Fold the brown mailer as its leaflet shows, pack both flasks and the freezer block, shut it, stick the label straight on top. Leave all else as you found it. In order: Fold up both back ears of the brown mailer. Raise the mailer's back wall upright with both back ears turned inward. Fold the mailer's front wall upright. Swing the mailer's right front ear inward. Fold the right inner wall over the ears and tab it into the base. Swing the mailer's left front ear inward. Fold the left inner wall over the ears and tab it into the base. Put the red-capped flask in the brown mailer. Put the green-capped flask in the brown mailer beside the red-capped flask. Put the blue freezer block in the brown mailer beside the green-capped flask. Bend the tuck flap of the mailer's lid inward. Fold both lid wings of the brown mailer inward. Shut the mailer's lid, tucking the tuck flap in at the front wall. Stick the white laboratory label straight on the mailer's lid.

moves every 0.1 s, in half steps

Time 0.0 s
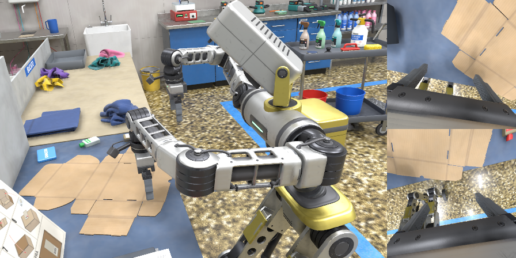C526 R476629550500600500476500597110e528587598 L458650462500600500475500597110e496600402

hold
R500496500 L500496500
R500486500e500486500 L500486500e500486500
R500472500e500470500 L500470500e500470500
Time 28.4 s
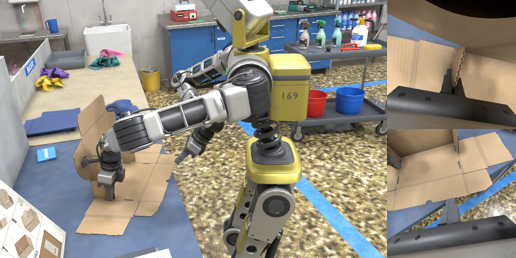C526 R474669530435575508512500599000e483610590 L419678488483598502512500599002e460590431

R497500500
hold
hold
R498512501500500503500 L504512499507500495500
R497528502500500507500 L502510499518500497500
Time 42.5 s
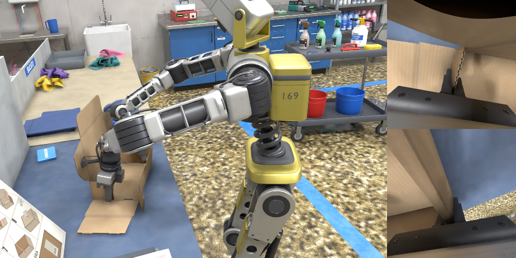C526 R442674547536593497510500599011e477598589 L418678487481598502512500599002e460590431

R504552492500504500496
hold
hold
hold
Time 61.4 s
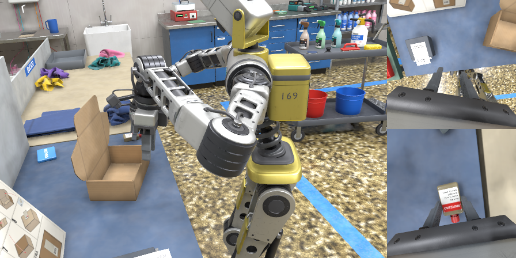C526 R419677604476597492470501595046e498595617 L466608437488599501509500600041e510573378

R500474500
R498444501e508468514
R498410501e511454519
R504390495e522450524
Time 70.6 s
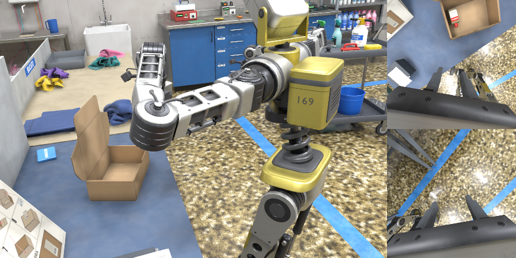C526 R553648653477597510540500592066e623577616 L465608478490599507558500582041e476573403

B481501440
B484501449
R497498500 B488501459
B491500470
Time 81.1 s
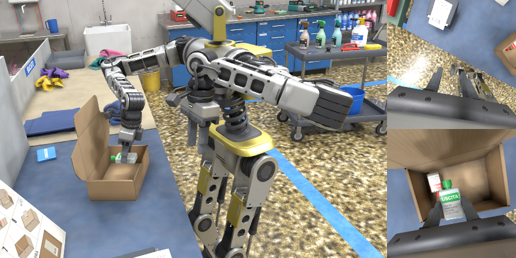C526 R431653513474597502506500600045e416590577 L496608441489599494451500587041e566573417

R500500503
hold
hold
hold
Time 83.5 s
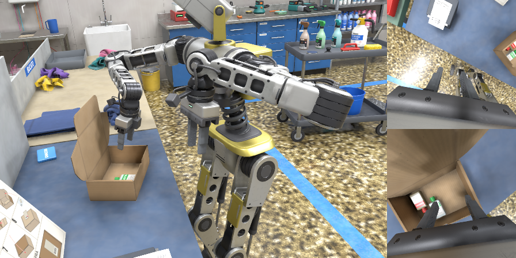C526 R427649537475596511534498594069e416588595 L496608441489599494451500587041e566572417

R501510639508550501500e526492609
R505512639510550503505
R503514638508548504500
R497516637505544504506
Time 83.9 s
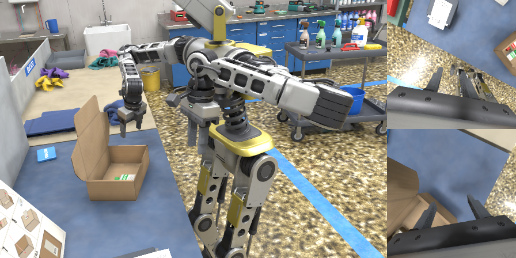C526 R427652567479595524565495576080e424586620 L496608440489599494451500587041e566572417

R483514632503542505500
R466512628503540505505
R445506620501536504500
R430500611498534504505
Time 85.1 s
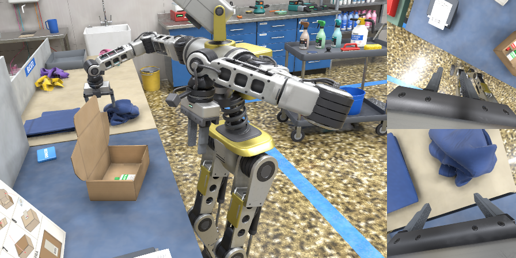C526 R378649635498596529600500510107e446578646 L496608441489599494451500587041e566572417

R438496586500528500500e464504474
R457498567501522502500e468504476
R477498536501512502500e480502485
hold
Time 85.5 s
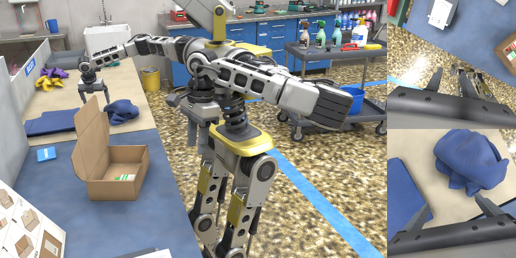C526 R371648647502596528600500496107e439579641 L496608441489599494451500587041e566573417

hold
hold
hold
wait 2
R499502498
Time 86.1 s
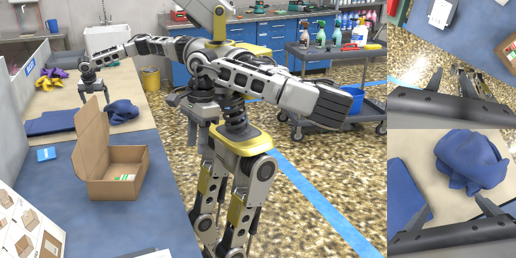C526 R371648647501596529600500496107e439579641 L496608441489599494451500587041e566572417

hold
hold
hold
B500500503
B500500514
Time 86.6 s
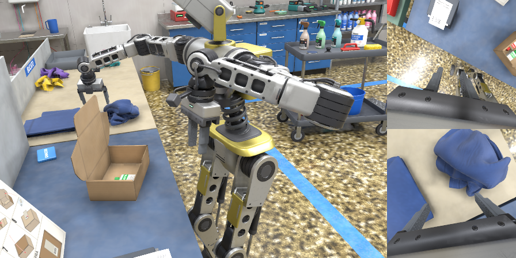C526 R370649646501596529600500497107e439579640 L497608440489599494451500587041e566572417

B500500530
R499498498 L502500499 B500500544
R498498497 B500500556
L502500499 B500500565
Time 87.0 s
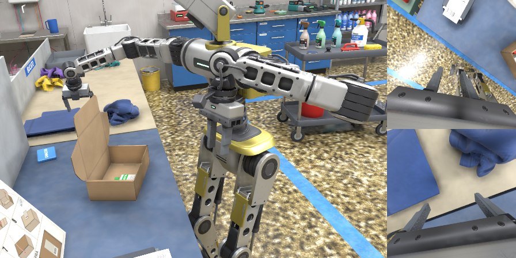C526 R356649622497596529599500511107e427579629 L512607437490599492439500579041e582572423

R499500498 B500500570
B500500571
R500500500 B500500569
B500500563
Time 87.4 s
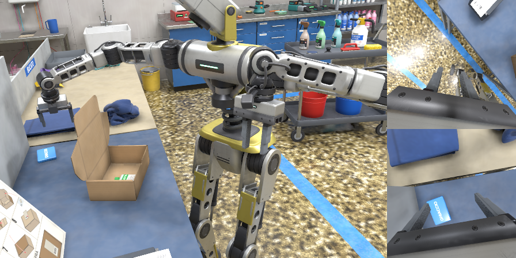C526 R343649584491596528595500532107e411579605 L535608436492599491423500564041e606573437

B500500553
B500500541
R500500503 B500500527
R501500504 L498500501 B500500512
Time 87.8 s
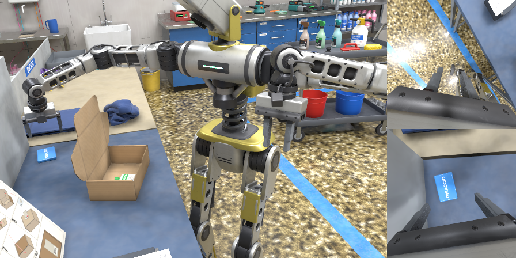C526 R340648564488596527591500542107e404579590 L546608438493599490417500556041e619573449

hold
R500502503
hold
hold
hold
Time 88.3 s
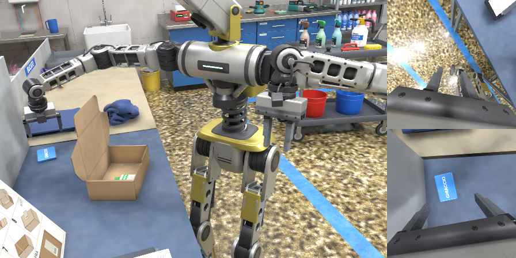C526 R340649564488596526591500542107e404579590 L546608438493599490417500556041e619572449

R489536508
R477576516
R475598520
R477596523
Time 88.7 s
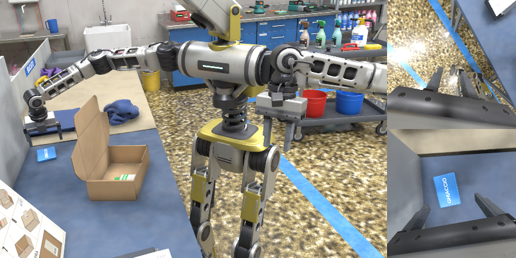C526 R336662567488596527591500542107e402584584 L546608438493599490417500556041e619572449

R485578520
R490556514
R494536509
R497522507
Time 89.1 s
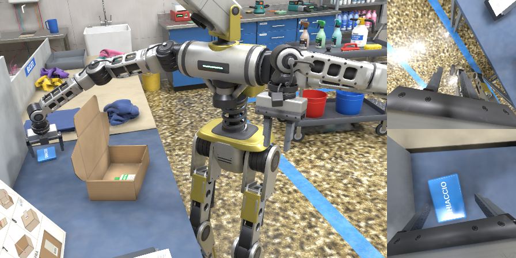C526 R334676571488596527591500542107e402592577 L546608438493599490417500556041e619572449

R500510503
hold
hold
R500500500500500500463
hold
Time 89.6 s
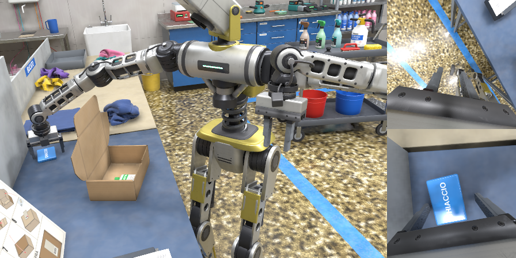C526 R333677571488596526591500542107e402592576 L546608438493599490417500556041e619572449

hold
hold
R500496500
R499480498
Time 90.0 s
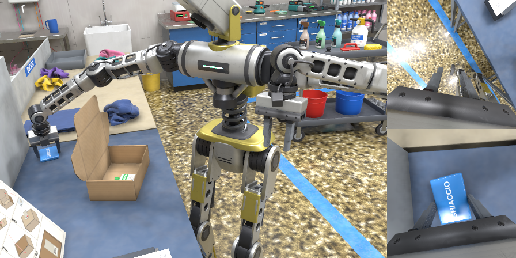C526 R334677571488596526591500542075e402592576 L546608438493599490417500556041e619572449

R500458500
R508434501
R518416504
R530408508
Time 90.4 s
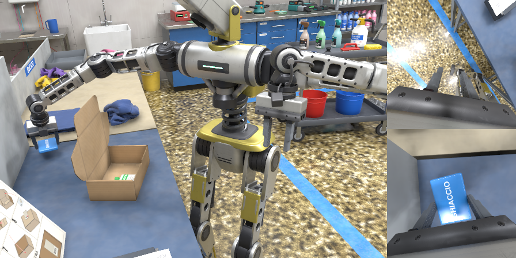C526 R335664571488596526591500542075e403584585 L546608438493599490417500556041e619572449

R537410511
R536422509
R529440506
R515468504
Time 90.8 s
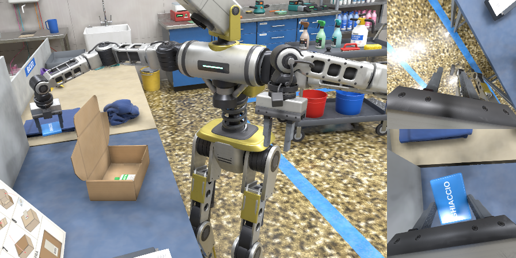C526 R343647573487596526591500542075e408578598 L546608438493599490417500556041e619572449

R504490502
hold
hold
B500500499
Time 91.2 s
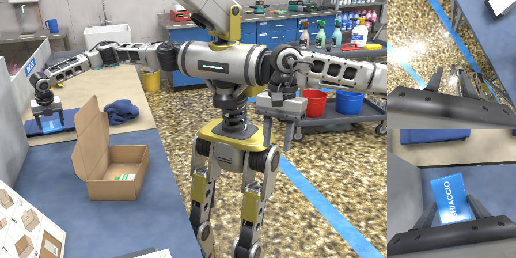C526 R343646574488596526591500542075e408577599 L546608438493599490417500556041e619572449

B499500495
B498500486
B498500476
B497500466
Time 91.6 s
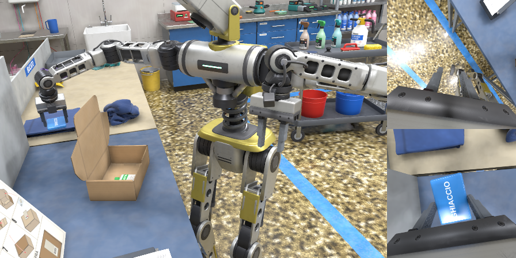C526 R345646584489596527593500537075e411577604 L541608438493599490420500560041e616572446

R501500502 L497500500 B495500457
B494500449
R501498504 B493500442
B493501435
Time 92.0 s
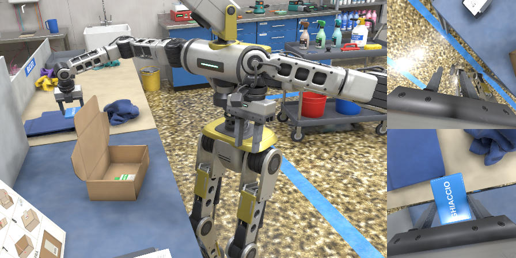C526 R356646615494596528598500522075e423577623 L525608439491599492431500572041e601572435

B493501429
L500500500 B492501425
R500500500 B491500423
B491500421
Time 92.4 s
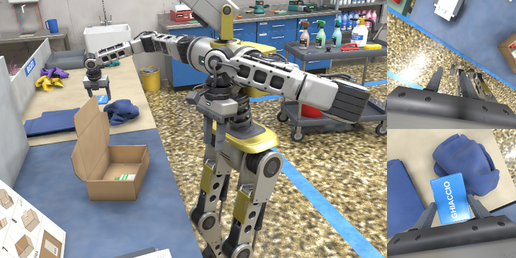C526 R380646655500596529600500499075e446577646 L504608445490599494449500586041e578572424

B491501420
B491501420
R502498499 B492501422
B492501426
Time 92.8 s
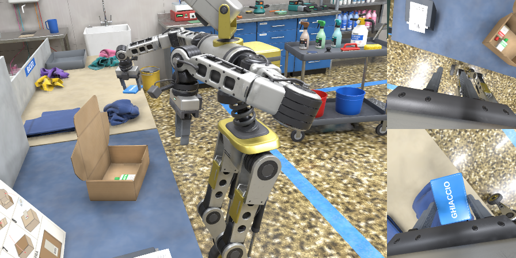C526 R413646689507596528597500475075e476577666 L484608456489599496471500596041e550572418

B493500430
B493500436
B494500442
B494500450
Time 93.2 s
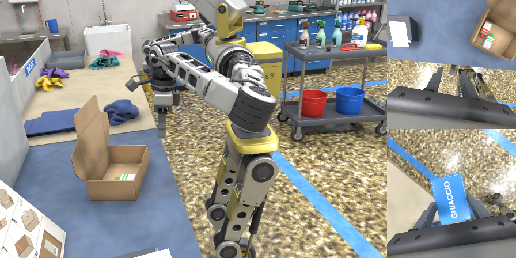C526 R445646710512596526590500457075e503577676 L470608468488599499489500599041e527572418

R499498498 B495500459
L502500499 B496501468
R496498498502500499500 B498501477
B499500486
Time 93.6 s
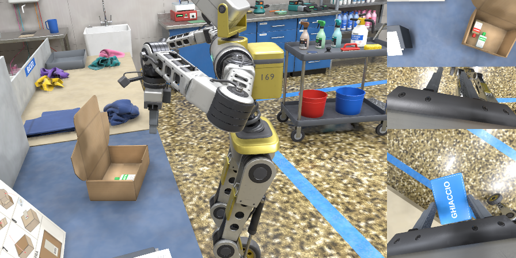C526 R461645718515596525586500450075e518577678 L465608474488599500498500600041e516572420

R496500498
L500500500
hold
hold
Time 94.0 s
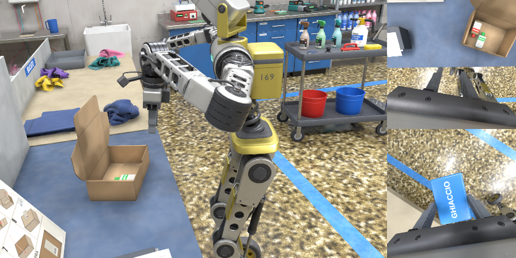C526 R461646718515596525586500449075e518578679 L464608474488599500499500600041e515572420

hold
R492500461500488500500
R484500418500474500500
R478498390500464500500
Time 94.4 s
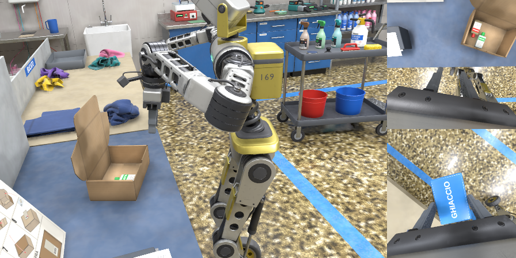C526 R459646706512595527592500461075e521577679 L464608474488599500499500600041e515572420

R476498377499460498500
R476498373499458498500
R474496371498458501500
R474494371497458500500
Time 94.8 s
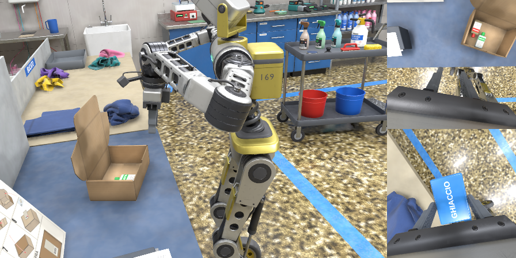C526 R454645679503596530600500491075e521577679 L464608474488599500499500600041e515572420

R474494371499458498500
R474496371499458498500
R474498371498458501500
R474498371498456501500e430514484
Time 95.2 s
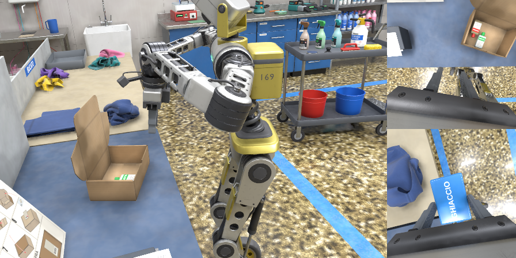C526 R449644650493596528597500524075e511580678 L464608474488599500499500600041e515572420

R473498369500456500500e418512478
R472498370499458498500
R474500371497458500500
R474498371498458501500
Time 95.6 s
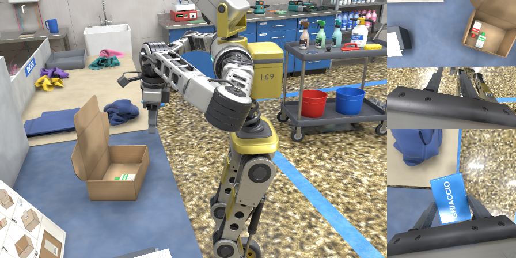C526 R443644622485596524585500553075e492584670 L464608474488599500499500600041e515572420

R473496369498456501500e405514440
R473496369499456498500
R473496369500458500500
R475496368498458501500
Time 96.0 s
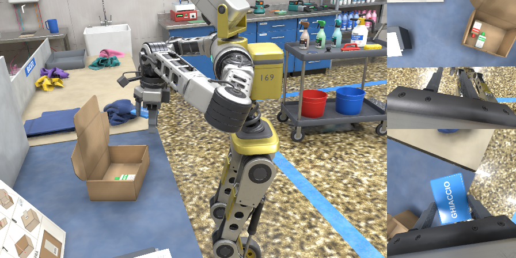C526 R438643593478596518563499578075e472587655 L464608474488599500499500600041e515573420

R475498368498456501500
R473502369498456501500e439502404
R473506369498458501500e447500398
R473510369498458501500e458504400
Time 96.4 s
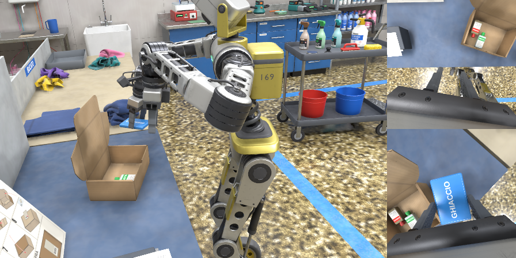C526 R432644565473596510535500594075e459588633 L464608474488599500499500600041e515572420

R476516370498458501500e467508396
R476520373498458501500e476508394
R479524380501464502500e486512402
R485532410501478502500e495516417
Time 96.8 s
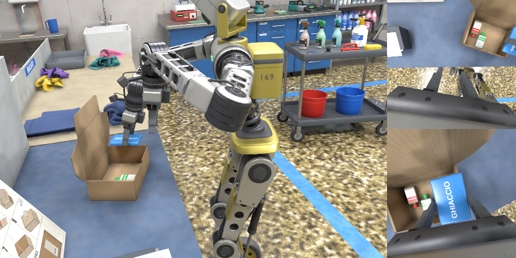C526 R428649538471596503508499600075e453590610 L464608474488599500499500600041e515572420

R492536440498492501500e502518444
R495524472
R500510493
hold
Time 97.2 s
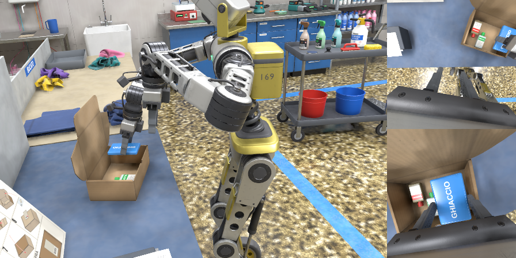C526 R427653532471596502506500600075e454593602 L464608474488599500499500600041e515572420

hold
hold
hold
R498532501
R498568501
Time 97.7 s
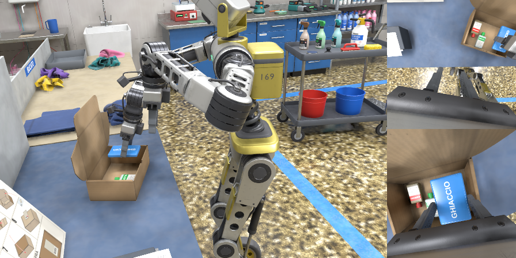C526 R427658533471596502506500600075e454594602 L464608474488599500499500600041e515572420

R500582500
R502574499
R502558499e509524491
R501542502
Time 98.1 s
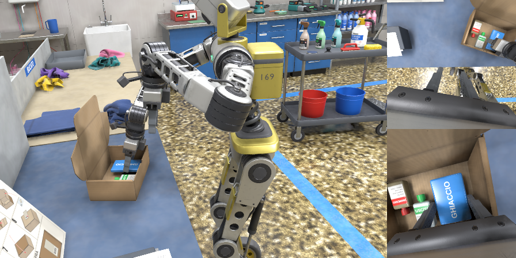C526 R427673532471596502506500600075e457602600 L464608474488599500499500600041e515572420

R500526500
R500518500500500500510
R500508500500500500507
hold
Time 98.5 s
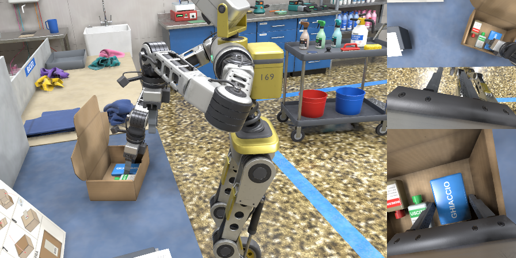C526 R427676532471596502506500600082e458604599 L464608474488599500499500600041e515572420

hold
R500494500
R500468500
R500436500
R500408500e482452513
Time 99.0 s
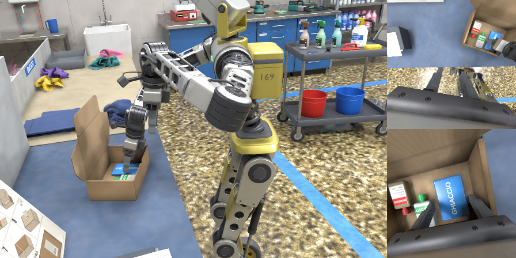C526 R427669532471596502506500600082e456601601 L464608474488599500499500600041e515572420

R500390500500500500487e481440511
R496382498500500497500
R494382495501500494477
R491384491500500493500
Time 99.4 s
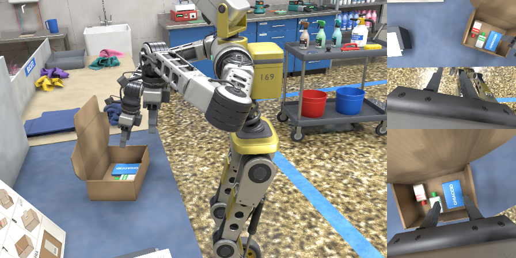C526 R427644532472596501506500600045e453589602 L464608474488599500499500600041e515572420

R489384491500500493477
R487384489500500490500e495434479
R486384488500500490478
R481386487499500491500
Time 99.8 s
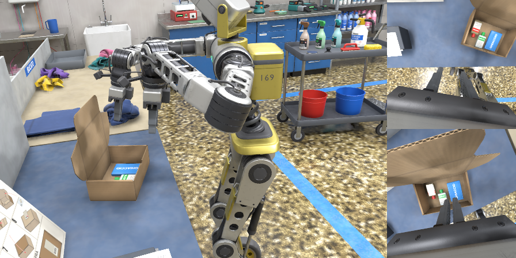C526 R424619530479598501506500600000e452575598 L464608474488599500499500600041e515573420

R471392486500500493500
R448416485501500494500
R428440482
R427466483
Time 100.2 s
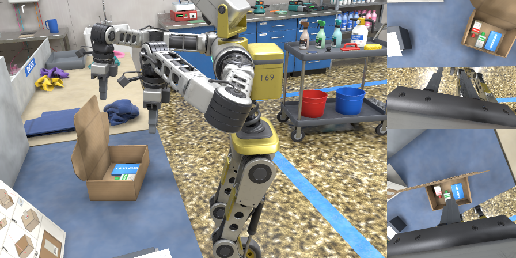C526 R414600526484599501506500600000e455564587 L464608474488599500499500600041e515573420

R437490488
R459504495
hold
hold
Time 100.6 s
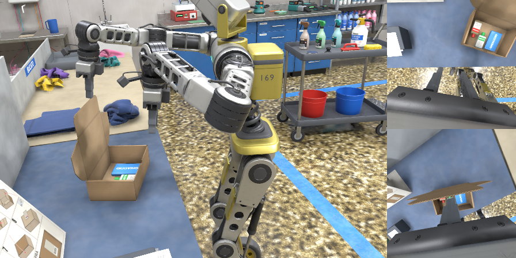C526 R405598524483599501506500600000e458562578 L464608474488599500499500600041e515573420

R496502501 L494500499501504502500
R490508500 L467506494507524507500
R486516500 L436514489515546514500
R484520502 L419518486519558516500
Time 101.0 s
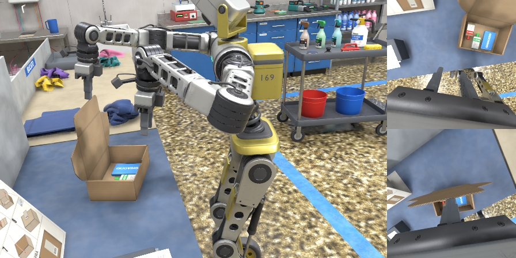C526 R403600524483599501506500600000e458563577 L457609473483598508516495599041e516574420

R486518500 L414518485518560519500
R503514498 L414518485518562519500
R522510497 L414518485519562520500
R535512497 L412518487521562519500
